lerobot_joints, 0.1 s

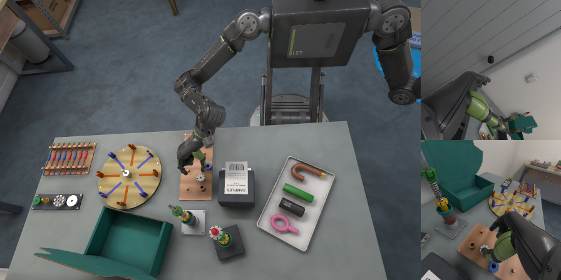R joints 42 50 -27 111 22 -107 106, 531 -389 92, 44 10 -89, 22 -98 0, 29, tips 15 16 124, 15 77 126, 6 44 74, -10 40 66, -21 39 59. L joints 17 26 56 127 85 -89 76, 380 365 286, 48 -87 8, -88 -47 12, 96, tips 15 12 123, 21 -106 124, 4 -106 125, -13 -107 122, -28 -104 102. Torso joints 271. Base. Camera 798 -166 878, -43 -20 -88, -12 98 -17
{"right_j1.pos": 42.1, "right_j2.pos": 50.4, "right_j3.pos": -27.2, "right_j4.pos": 110.8, "right_j5.pos": 21.7, "right_j6.pos": -106.7, "right_j7.pos": 106.0, "right_grip.pos": 31, "right_thumb_x.pos": 14.8, "right_thumb_y.pos": 16.2, "right_thumb_z.pos": 124.5, "right_index_x.pos": 15.2, "right_index_y.pos": 77.5, "right_index_z.pos": 125.9, "right_middle_x.pos": 6.1, "right_middle_y.pos": 43.7, "right_middle_z.pos": 73.9, "right_ring_x.pos": -9.6, "right_ring_y.pos": 40.1, "right_ring_z.pos": 65.9, "right_little_x.pos": -21.0, "right_little_y.pos": 39.1, "right_little_z.pos": 59.4, "left_j1.pos": 16.7, "left_j2.pos": 25.9, "left_j3.pos": 56.2, "left_j4.pos": 127.4, "left_j5.pos": 84.7, "left_j6.pos": -88.6, "left_j7.pos": 76.0, "left_grip.pos": 100, "left_thumb_x.pos": 15.0, "left_thumb_y.pos": 12.0, "left_thumb_z.pos": 123.1, "left_index_x.pos": 21.1, "left_index_y.pos": -105.6, "left_index_z.pos": 124.2, "left_middle_x.pos": 4.0, "left_middle_y.pos": -106.2, "left_middle_z.pos": 125.3, "left_ring_x.pos": -12.6, "left_ring_y.pos": -106.9, "left_ring_z.pos": 121.5, "left_little_x.pos": -28.2, "left_little_y.pos": -104.4, "left_little_z.pos": 102.2, "t1.pos": 270.6, "forward.pos": 0.0, "left.pos": 0.0, "turn_left.pos": 0.0}

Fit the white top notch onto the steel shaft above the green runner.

{"right_j1.pos": 37.6, "right_j2.pos": 49.0, "right_j3.pos": -28.4, "right_j4.pos": 112.2, "right_j5.pos": 17.5, "right_j6.pos": -107.8, "right_j7.pos": 111.7, "right_grip.pos": 31, "right_thumb_x.pos": 14.8, "right_thumb_y.pos": 16.0, "right_thumb_z.pos": 124.5, "right_index_x.pos": 15.2, "right_index_y.pos": 77.5, "right_index_z.pos": 125.9, "right_middle_x.pos": 5.8, "right_middle_y.pos": 43.5, "right_middle_z.pos": 73.6, "right_ring_x.pos": -9.7, "right_ring_y.pos": 40.0, "right_ring_z.pos": 65.6, "right_little_x.pos": -20.7, "right_little_y.pos": 39.1, "right_little_z.pos": 59.4, "left_j1.pos": 16.7, "left_j2.pos": 25.9, "left_j3.pos": 56.2, "left_j4.pos": 127.5, "left_j5.pos": 84.7, "left_j6.pos": -88.6, "left_j7.pos": 76.0, "left_grip.pos": 100, "left_thumb_x.pos": 15.0, "left_thumb_y.pos": 11.9, "left_thumb_z.pos": 123.1, "left_index_x.pos": 21.1, "left_index_y.pos": -105.6, "left_index_z.pos": 124.2, "left_middle_x.pos": 4.0, "left_middle_y.pos": -106.2, "left_middle_z.pos": 125.3, "left_ring_x.pos": -12.6, "left_ring_y.pos": -106.9, "left_ring_z.pos": 121.5, "left_little_x.pos": -28.2, "left_little_y.pos": -104.4, "left_little_z.pos": 102.2, "t1.pos": 270.6, "forward.pos": -0.1, "left.pos": 0.0, "turn_left.pos": 0.0}
